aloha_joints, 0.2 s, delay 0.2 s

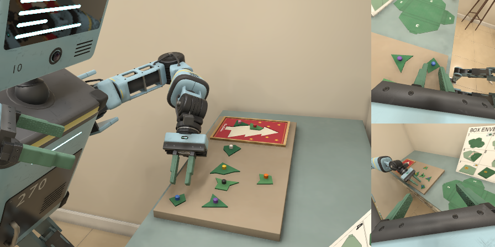R joints 108 54 -14 143 -80 89 43, 352 -169 297, 58 64 -50, 73 -68 -3, 110. L joints 142 63 -113 128 -60 37 -35, 426 127 64, 9 -74 -67, -99 -11 -1, 28. Torso joints 349. Base. Camera 727 -542 522, -35 85 -38, 93 36 -5
[2.475, 1.104, -1.979, 2.237, -1.053, 0.649, -0.615, 0.25, 1.881, 0.938, -0.237, 2.502, -1.402, 1.550, 0.746, 1.00, 0.349, 0.000, 0.000, 0.000]

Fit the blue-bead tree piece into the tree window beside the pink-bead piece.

[2.454, 1.047, -1.998, 2.239, -1.111, 0.588, -0.558, 0.25, 1.881, 0.938, -0.237, 2.502, -1.402, 1.550, 0.747, 1.00, 0.349, 0.000, 0.000, 0.000]
